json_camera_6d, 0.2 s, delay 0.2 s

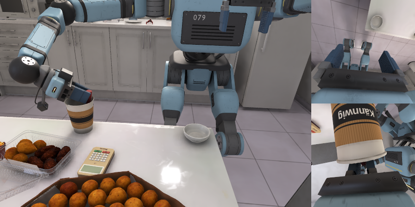R -223 -27 668, 81 38 45, -26 -45 85, 17. L 230 -201 559, -3 89 45, -100 -5 3, 94. Camera 411, 3 -89 -45
{"right": {"position": [-0.223, -0.027, 0.668], "rotation": [-0.528, 0.806, 0.268, -0.257, -0.452, 0.854], "gripper": 0.017}, "left": {"position": [0.230, -0.201, 0.559], "rotation": [-0.051, 0.451, -0.891, -0.998, -0.049, 0.032], "gripper": 0.094}}

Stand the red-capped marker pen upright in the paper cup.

{"right": {"position": [-0.223, -0.027, 0.668], "rotation": [-0.529, 0.806, 0.268, -0.257, -0.453, 0.854], "gripper": 0.036}, "left": {"position": [0.230, -0.202, 0.559], "rotation": [-0.051, 0.451, -0.891, -0.998, -0.049, 0.032], "gripper": 0.094}}
